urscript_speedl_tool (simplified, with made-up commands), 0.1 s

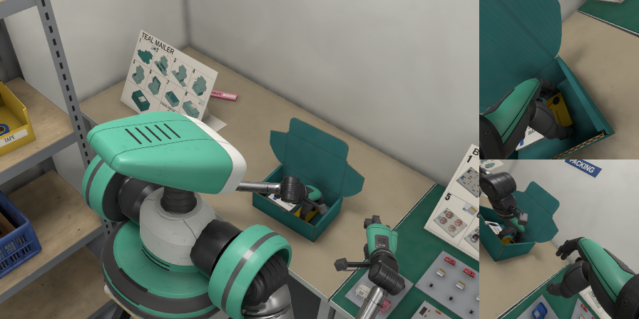R 353 1105 825, 8 85 52, 14 -52 84, 59, tips 15 10 124, 24 84 125, 7 84 125, -10 40 66, -22 39 60. L 229 1249 1036, 1 100 1, -64 1 -77, 76, tips 15 -3 124, 21 -94 125, 4 -94 126, -12 -94 122, -27 -90 109. Base. Camera 1269, 0 70 72, 100 0 0

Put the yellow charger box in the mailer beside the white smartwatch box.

right: speedl(in_tool([0.000, 0.000, 0.000, 0.00, 0.00, 0.00]), a=5)
right: rq_move(96)
right: set_thumb([0.000, 0.000, 0.000])
right: set_index([0.000, 0.000, 0.000])
right: set_middle([0.000, 0.000, 0.000])
right: set_ring([0.000, 0.000, 0.000])
right: set_little([0.000, 0.000, 0.000])
left: speedl(in_tool([0.000, 0.000, 0.000, 0.00, 0.00, 0.00]), a=5)
left: rq_move(44)
left: set_thumb([0.001, 0.024, -0.001])
left: set_index([0.000, 0.000, 0.000])
left: set_middle([0.000, 0.000, 0.000])
left: set_ring([0.002, -0.014, 0.000])
left: set_little([-0.001, -0.014, -0.001])
set_base([0.000, 0.000, 0.00])
